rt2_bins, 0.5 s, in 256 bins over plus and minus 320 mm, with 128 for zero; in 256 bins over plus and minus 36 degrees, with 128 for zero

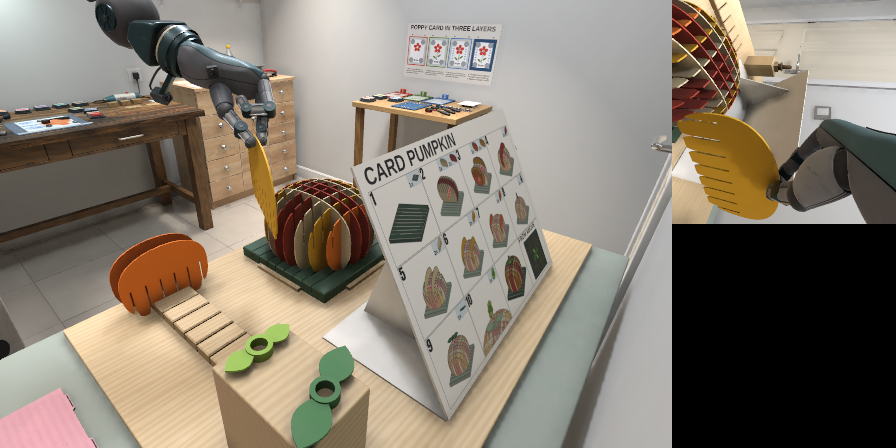R 69 -731 1113, -48 -58 -65, 70 -70 11, 0, tips 15 40 125, 16 53 126, 6 44 67. Base. Camera -332 -1021 1246, 81 35 -47, 41 -91 1

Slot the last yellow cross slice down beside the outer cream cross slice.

0 128 128 128 128 127 128 255 128 128 128 128 128 128 128 128 128 76 123 170
